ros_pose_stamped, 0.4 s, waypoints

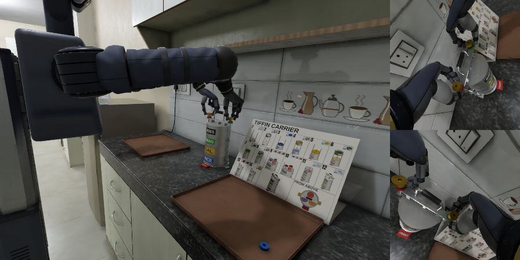R 702 -109 270, -1 -1 -100, 100 0 -1, 26, tips 15 27 125, 24 68 125, 6 69 126, -10 43 56, -22 42 51. L 706 47 270, 0 0 -100, -65 76 0, 26, tips 16 -26 124, 24 -66 125, 6 -67 125, -10 -43 56, -22 -42 51. Base. Camera -25 -743 426, 61 76 -23, 78 -62 4
right_pose: {position: {x: 0.7021, y: -0.1092, z: 0.2698}, orientation: {x: -0.707, y: -0.707, z: 0.005, w: 0.001}}
right_gripper: {position: 0.0264}
right_thumb: {thumb_x: 0.0155, thumb_y: 0.0267, thumb_z: 0.1245}
right_index: {index_x: 0.0240, index_y: 0.0678, index_z: 0.1254}
right_middle: {middle_x: 0.0061, middle_y: 0.0685, middle_z: 0.1256}
right_ring: {ring_x: -0.0101, ring_y: 0.0433, ring_z: 0.0556}
right_little: {little_x: -0.0219, little_y: 0.0419, little_z: 0.0508}
left_pose: {position: {x: 0.7060, y: 0.0468, z: 0.2703}, orientation: {x: 0.347, y: -0.938, z: 0.002, w: 0.001}}
left_gripper: {position: 0.0260}
left_thumb: {thumb_x: 0.0163, thumb_y: -0.0259, thumb_z: 0.1243}
left_index: {index_x: 0.0242, index_y: -0.0663, index_z: 0.1252}
left_middle: {middle_x: 0.0061, middle_y: -0.0674, middle_z: 0.1250}
left_ring: {ring_x: -0.0104, ring_y: -0.0431, ring_z: 0.0556}
left_little: {little_x: -0.0219, little_y: -0.0416, little_z: 0.0508}
base: {forward: 0.0000, left: 0.0000, turn_left: 0.000}

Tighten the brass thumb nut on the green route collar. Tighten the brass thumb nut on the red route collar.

right_pose: {position: {x: 0.7028, y: -0.1089, z: 0.2696}, orientation: {x: -0.418, y: -0.908, z: 0.002, w: 0.001}}
right_gripper: {position: 0.0272}
right_thumb: {thumb_x: 0.0155, thumb_y: 0.0259, thumb_z: 0.1245}
right_index: {index_x: 0.0240, index_y: 0.0676, index_z: 0.1253}
right_middle: {middle_x: 0.0061, middle_y: 0.0685, middle_z: 0.1255}
right_ring: {ring_x: -0.0100, ring_y: 0.0420, ring_z: 0.0578}
right_little: {little_x: -0.0212, little_y: 0.0399, little_z: 0.0536}
left_pose: {position: {x: 0.7050, y: 0.0475, z: 0.2699}, orientation: {x: 0.561, y: -0.828, z: 0.001, w: 0.001}}
left_gripper: {position: 0.0262}
left_thumb: {thumb_x: 0.0153, thumb_y: -0.0258, thumb_z: 0.1243}
left_index: {index_x: 0.0242, index_y: -0.0673, index_z: 0.1252}
left_middle: {middle_x: 0.0061, middle_y: -0.0675, middle_z: 0.1250}
left_ring: {ring_x: -0.0098, ring_y: -0.0405, ring_z: 0.0608}
left_little: {little_x: -0.0210, little_y: -0.0394, little_z: 0.0559}
base: {forward: -0.0001, left: 0.0000, turn_left: 0.000}
